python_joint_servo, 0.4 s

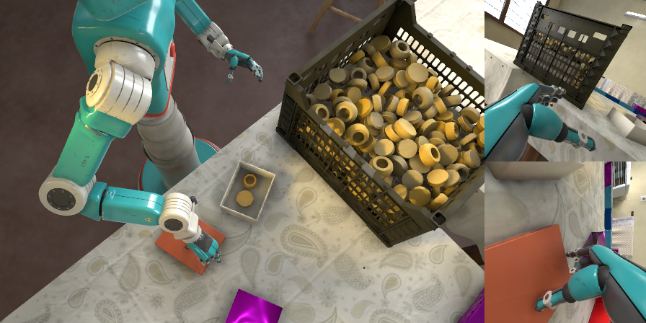R joints -41 32 23 119 10 -57 20, 171 -355 17, -21 -29 -93, 94 -31 -11, 46, tips 10 -7 82, 10 69 82, 4 29 49, -7 26 44, -14 26 39. L joints -14 39 -34 89 6 41 95, 228 79 49, 17 -98 -7, -98 -16 -14, 63, tips 10 8 81, 14 -69 82, 3 -70 83, -8 -70 80, -19 -69 68. Torso joints 342. Camera 265 -454 929, -3 33 -94, 100 8 0
right.servo_j([-0.713, 0.562, 0.404, 2.081, 0.175, -1.000, 0.347])
right.gripper.move(0.046)
right.move_thumb(0.010, -0.007, 0.082)
right.move_index(0.010, 0.069, 0.082)
right.move_middle(0.004, 0.029, 0.049)
right.move_ring(-0.007, 0.026, 0.044)
right.move_little(-0.014, 0.026, 0.039)
left.servo_j([-0.252, 0.682, -0.590, 1.562, 0.106, 0.713, 1.650])
left.gripper.move(0.063)
left.move_thumb(0.010, 0.008, 0.081)
left.move_index(0.014, -0.069, 0.082)
left.move_middle(0.003, -0.070, 0.083)
left.move_ring(-0.008, -0.070, 0.080)
left.move_little(-0.019, -0.069, 0.068)
torso.move(0.342)

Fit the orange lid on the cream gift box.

right.servo_j([-0.682, 0.424, 0.401, 2.145, 0.030, -1.140, 0.457])
right.gripper.move(0.045)
right.move_thumb(0.013, -0.006, 0.082)
right.move_index(0.010, 0.070, 0.082)
right.move_ring(-0.007, 0.027, 0.043)
